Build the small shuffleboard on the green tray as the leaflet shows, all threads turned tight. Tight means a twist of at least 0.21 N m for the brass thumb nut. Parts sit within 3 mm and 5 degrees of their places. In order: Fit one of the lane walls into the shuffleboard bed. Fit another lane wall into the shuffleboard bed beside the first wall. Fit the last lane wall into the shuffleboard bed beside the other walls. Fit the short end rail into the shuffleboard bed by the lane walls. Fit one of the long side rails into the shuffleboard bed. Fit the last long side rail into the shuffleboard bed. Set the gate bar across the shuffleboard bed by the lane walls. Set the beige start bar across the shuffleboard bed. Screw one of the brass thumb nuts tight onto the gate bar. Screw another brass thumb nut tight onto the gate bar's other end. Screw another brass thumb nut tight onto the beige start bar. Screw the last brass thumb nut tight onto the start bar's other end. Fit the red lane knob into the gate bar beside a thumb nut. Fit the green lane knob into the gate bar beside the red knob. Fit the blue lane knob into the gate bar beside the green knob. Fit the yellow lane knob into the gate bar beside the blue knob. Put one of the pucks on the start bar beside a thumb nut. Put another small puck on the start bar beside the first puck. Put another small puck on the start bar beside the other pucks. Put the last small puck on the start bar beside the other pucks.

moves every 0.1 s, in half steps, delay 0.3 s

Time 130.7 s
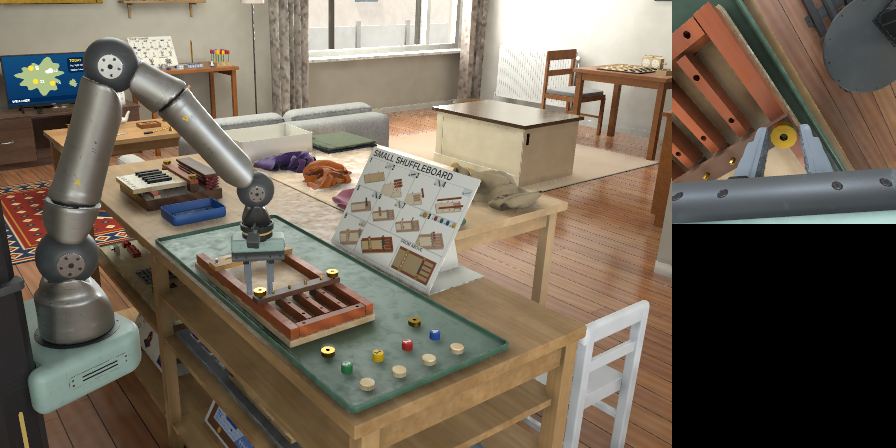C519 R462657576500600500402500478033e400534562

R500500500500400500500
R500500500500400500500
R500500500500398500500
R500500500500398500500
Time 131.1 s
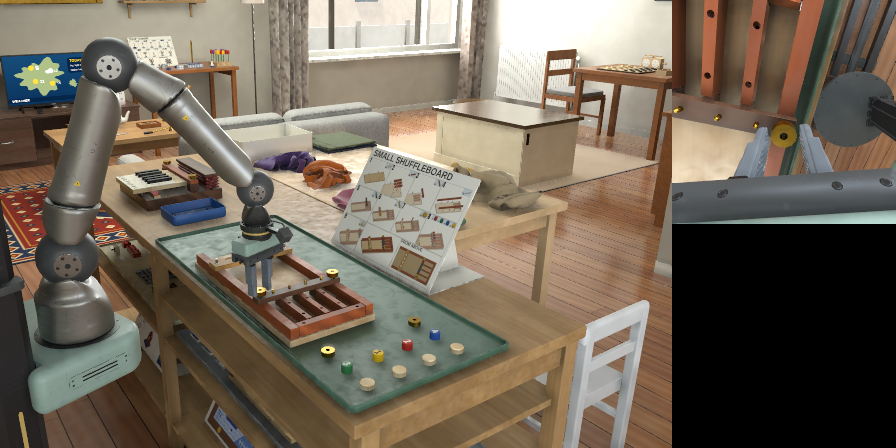C519 R462657576501600500446500416033e400534560

R500500500499400498500
R500500500499400498500
R500500500498400501500
R500500500498400501500
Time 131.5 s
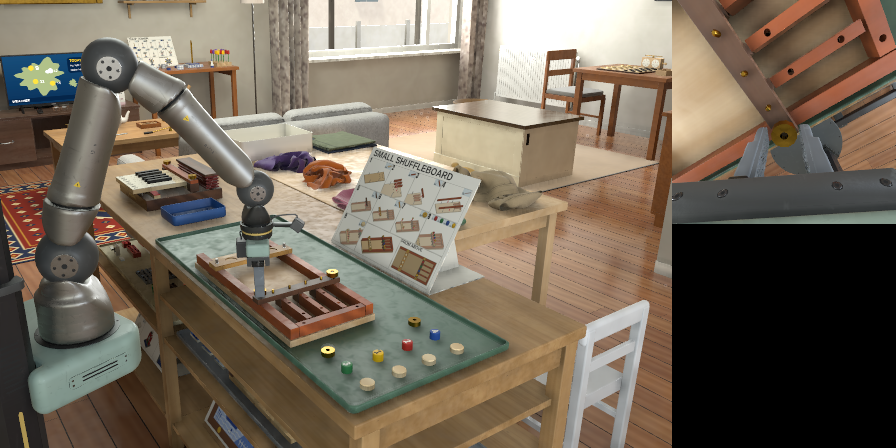C519 R462657576500600500522500402033e400534558

R500500500500398500500
R500500500500398500500
R500500500500398500500
R500500500500400500500e504500482
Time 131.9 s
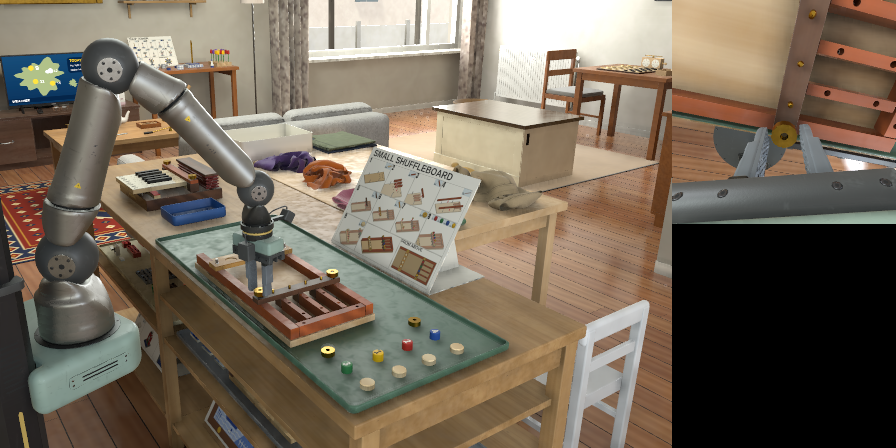C519 R462657576500600500584500446033e401534556

R499502498500400500500
R500502500500400500500
R500502500500398500500
R500502500500398500500
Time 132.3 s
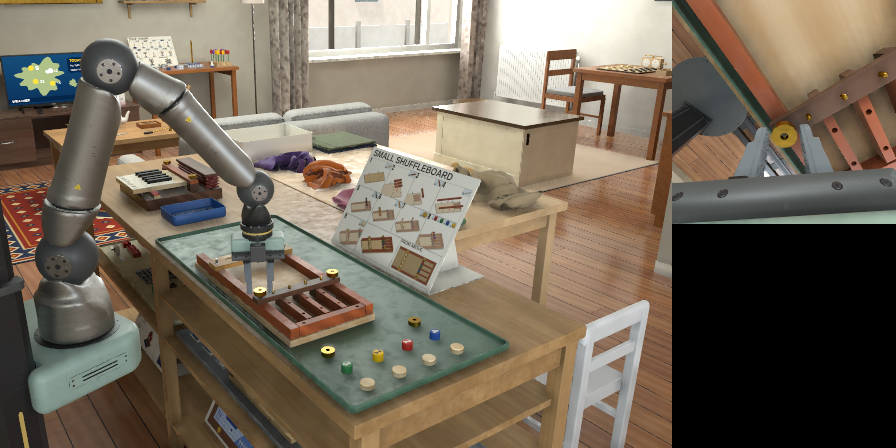C519 R462657576500600500598500521033e402534553

R500502500499400498500
R500502500499400498500
R500502500500398500500
R500502500500412500500
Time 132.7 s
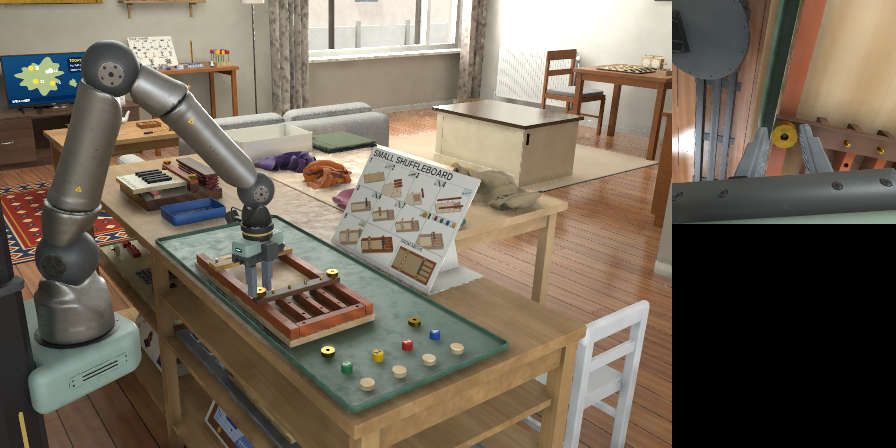C519 R462657576500600500554500584033e403535550

R500502500500452500500
R500500500500486500500
hold
hold
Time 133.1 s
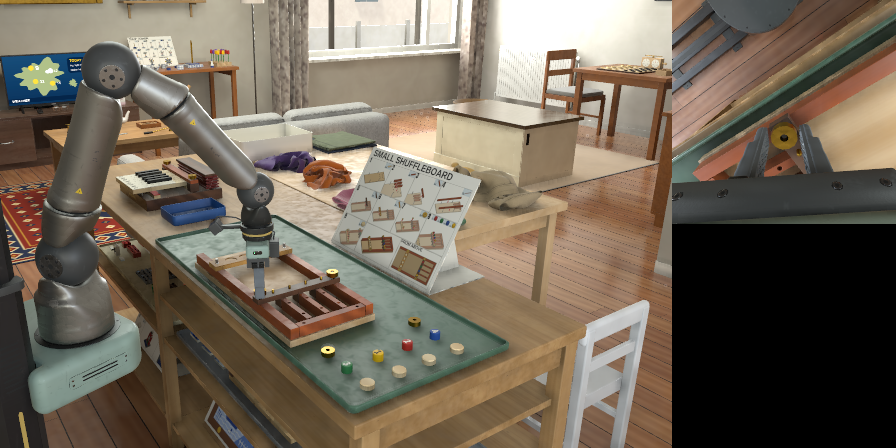C519 R462658576501600500482500598033e404535548

R500500500500500500467
hold
hold
hold
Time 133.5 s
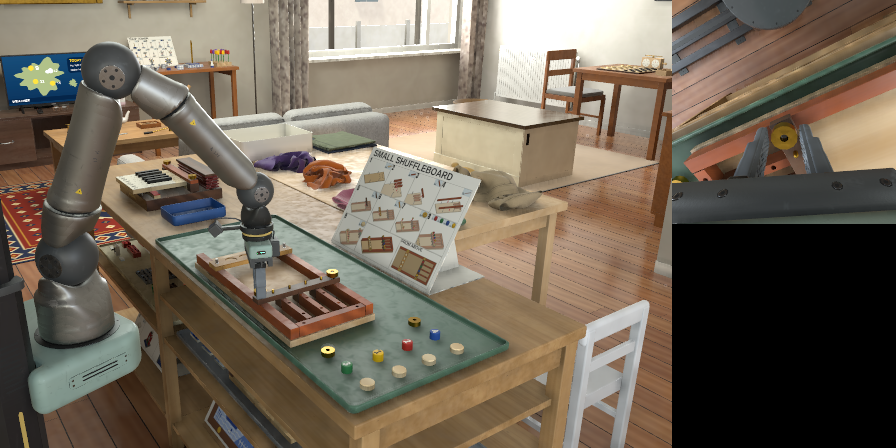C519 R462658576501600500476500597033e404535547

R500500500500514500500
R500500500500554500500
R500500500500590500500
R500500500500604500500
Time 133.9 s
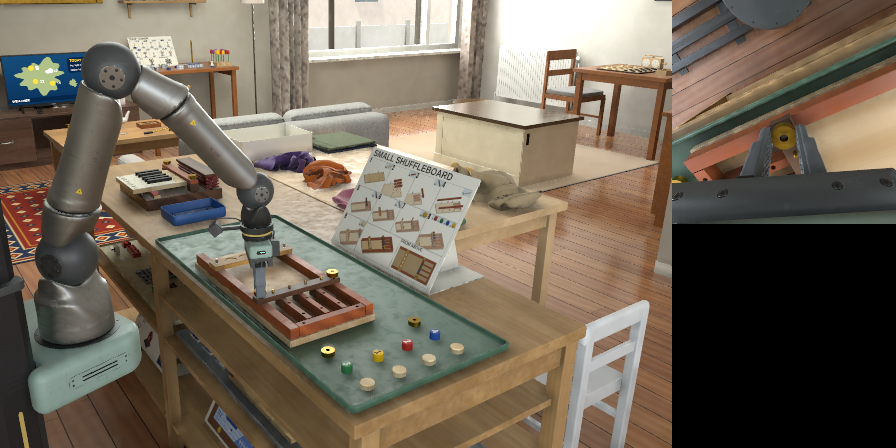C519 R462658576501600500478500597025e404535547

R500502500500604500500
R500502500500604500500
R500502500502604499500
R500502500502604499500
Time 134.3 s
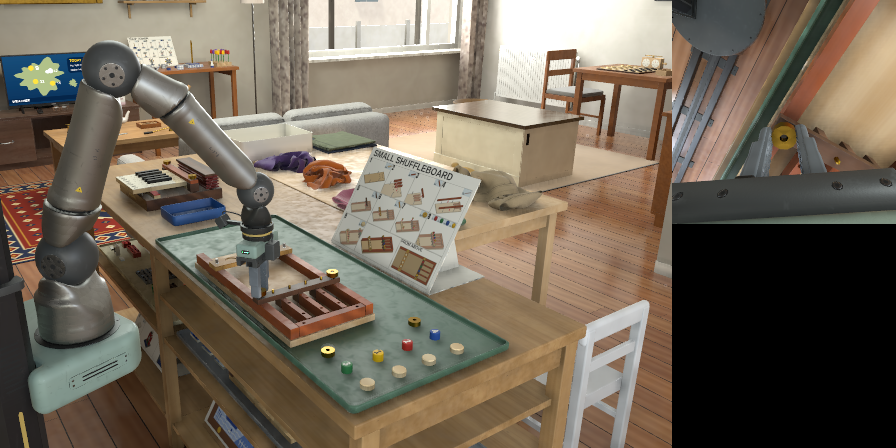C519 R462658576500600500544500590025e403535550

R500502500502604499500
R500502500502604499500
R499502498502604499500
R499502498500604500500
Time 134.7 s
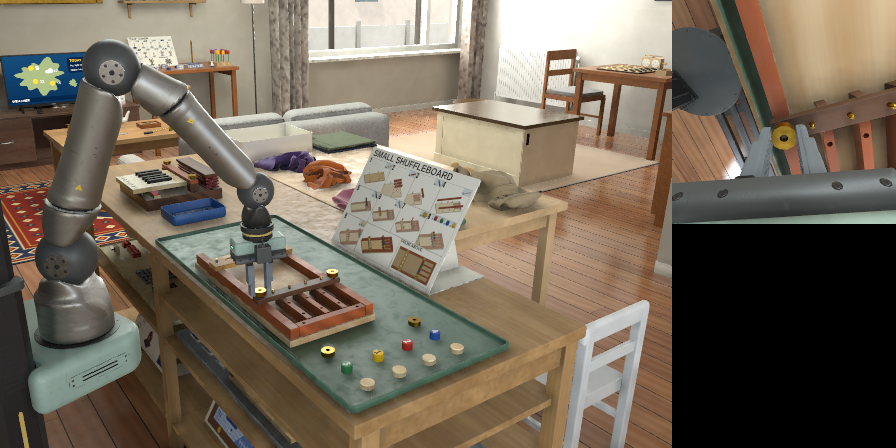C519 R462658576500600500595500531025e403535553

R499502498500604500500
R499502498500604500500
R499502498500604500500
R499502498500606500500
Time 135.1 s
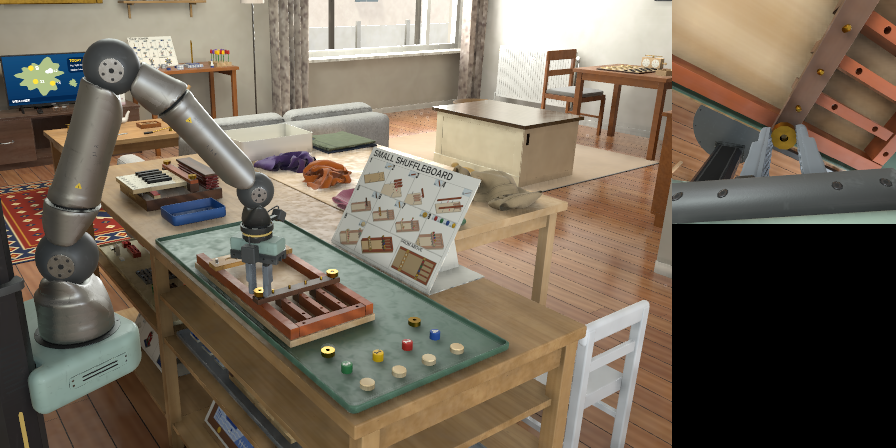C519 R462658576501600500588499453025e402535556

R499502498502606499500e500500503
R499502498502604499500
R499502498501604502500
R500502500501604502500
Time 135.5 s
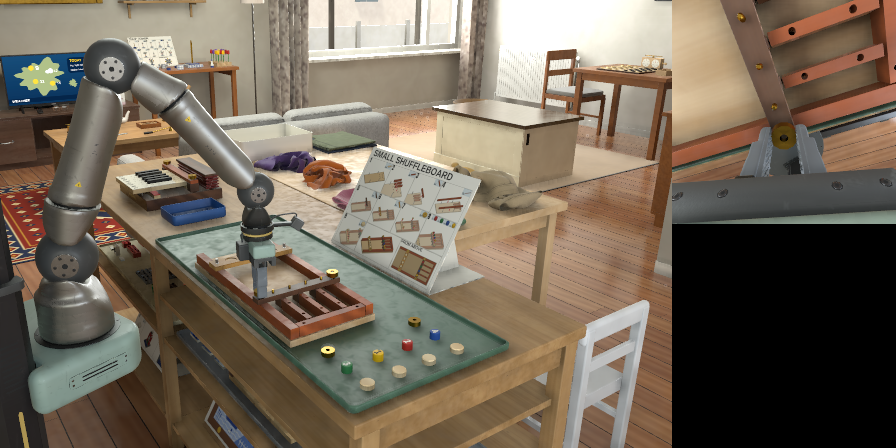C519 R462658576501600500526499403025e401535559

R500502500500604500500
R500502500500604500500
R500502500500604500500
R500502500502604499500
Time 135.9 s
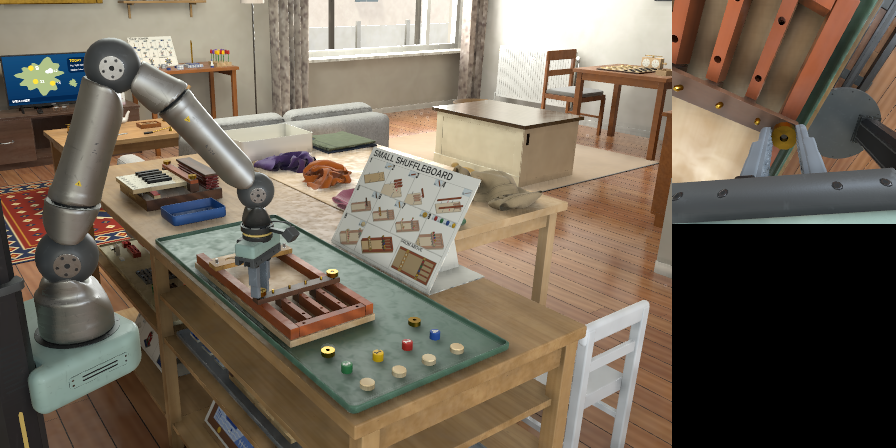C519 R462658576500600500448500414025e401535560

R500502500502604499500
R500502500500604500500
R500502500500604500500
R500502500500604500500
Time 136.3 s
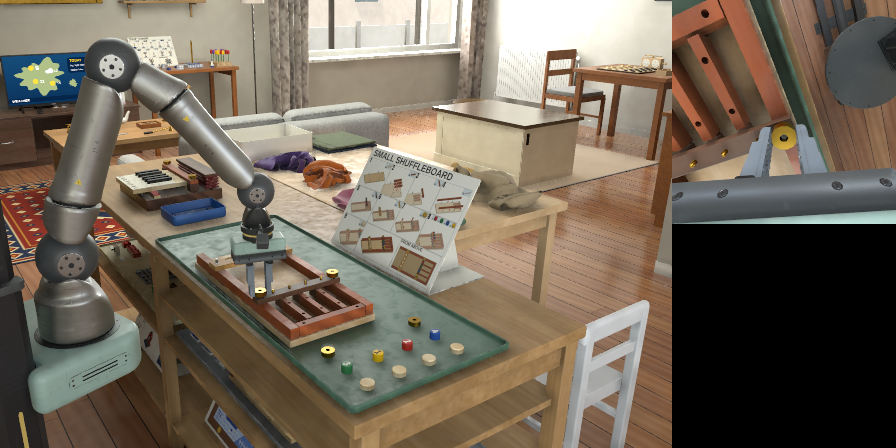C519 R462658576500600500402500478025e400535563

R500502500500604500500
R500502500500604500500
R500502500500596500500e498502507
R500502500500572500500
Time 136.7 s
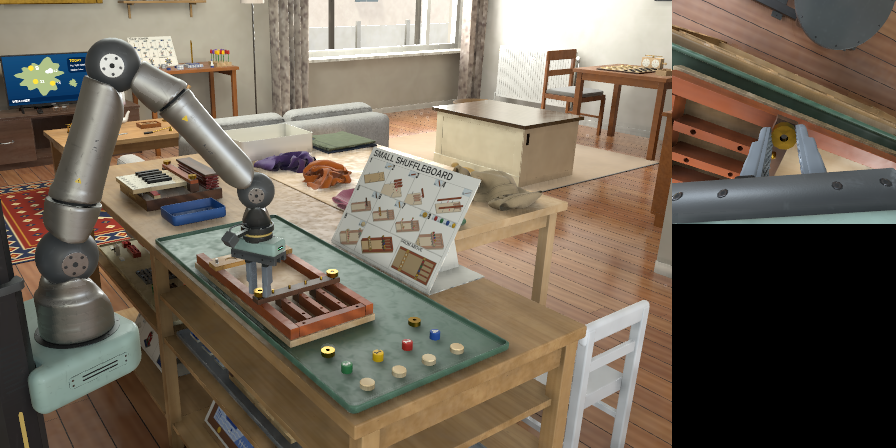C519 R462658576500600500417500555025e399535566

R500502500500548500500
R500502500500540500500e498500514
R500502500500540500500e493506538
R500502500500536500500e487512559
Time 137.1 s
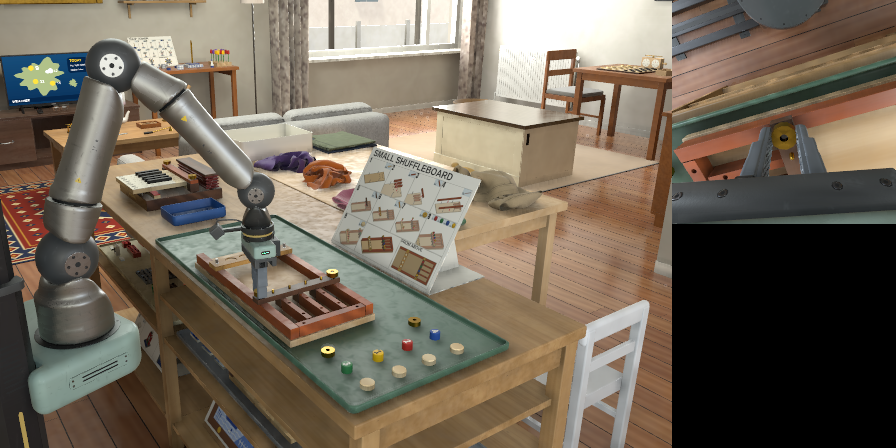C519 R462658576500600500466500594025e399535568

R500502500500522500500e490510547
hold
hold
hold
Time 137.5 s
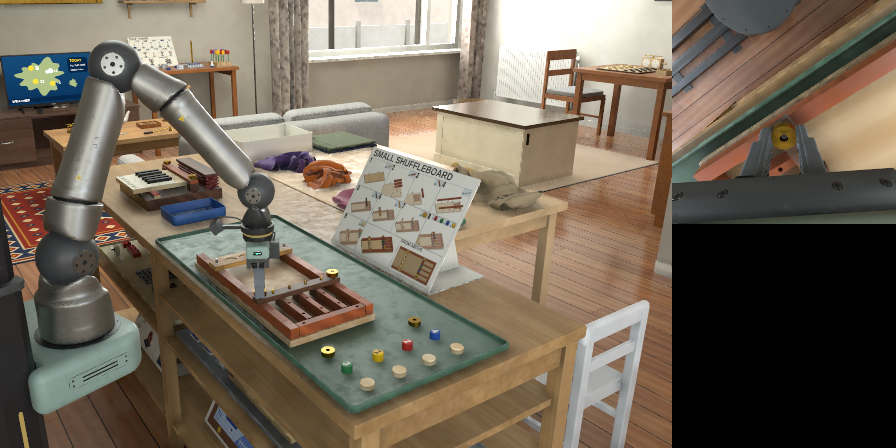C519 R462658576500600500494500600025e397537576

R500502500500500500510
R500502500500500500508
hold
hold
R500498500500480500500e498500504
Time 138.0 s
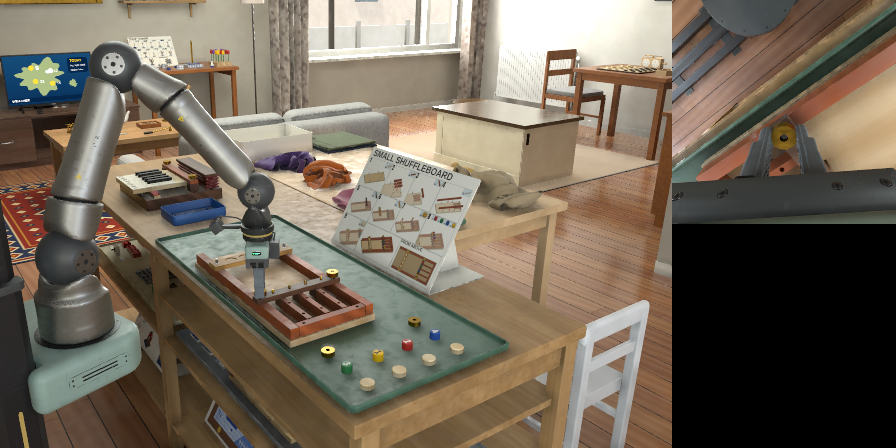C519 R462658576500600500495500600035e397537578

R500498500500440500500
R500498500499410498500
R500498497500400500500
R500498500500398500500
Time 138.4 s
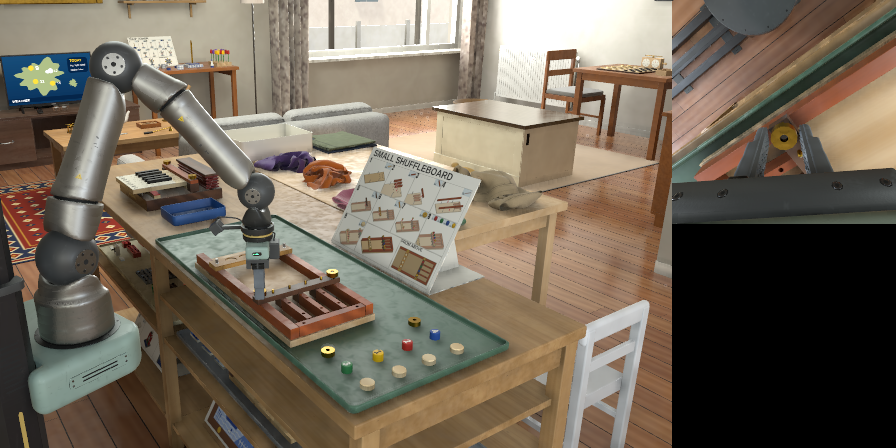C519 R462658576500600500489500599033e396537578

R501498502500400500500
R500498500500400500500
R500498500500398500500
R500498500500398500500
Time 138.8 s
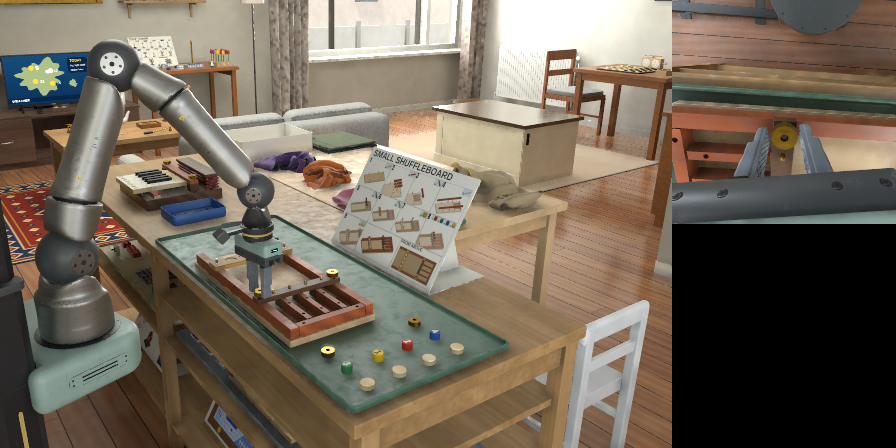C519 R462658576500600500425500566033e397536573

R500498500500400500500
R500498500500400500500
R498498501500400500500
R500500500498398501500
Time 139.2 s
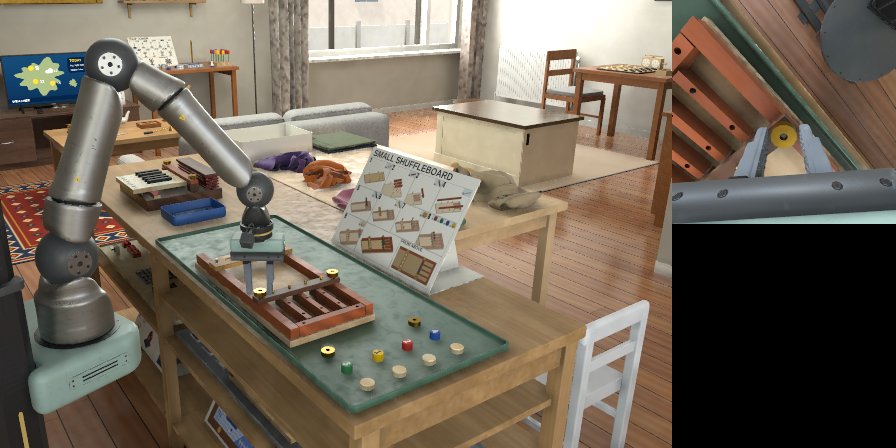C519 R462657576501600500400501493033e398535569

R500500500498398501500
R500500500500400500500
R500500500500400500500
R500500500500398500500
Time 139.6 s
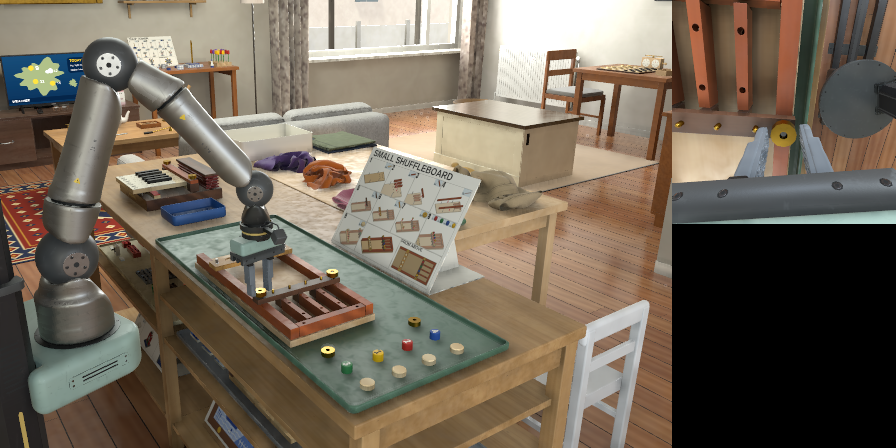C519 R462657576501600500434500425033e398535566

R500500500500398500500
R500500500500400500500
R500500500498400501500
R500500500498400501500
